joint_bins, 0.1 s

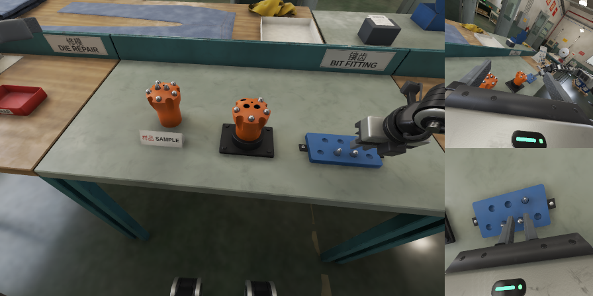R joints 81 75 -98 118 -120 62 57, 441 -331 56, 40 -4 -92, -9 -100 0, 20. L joints 15 36 34 116 -73 82 -17, 411 294 329, 56 -82 -7, -78 -56 27, 110. Torso joints 404. Base. Camera 115 3 450, 61 2 -79, 4 -100 0

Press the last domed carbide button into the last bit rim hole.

126 127 127 127 126 126 129 45 128 128 128 128 128 128 128 255 128 128 128 128
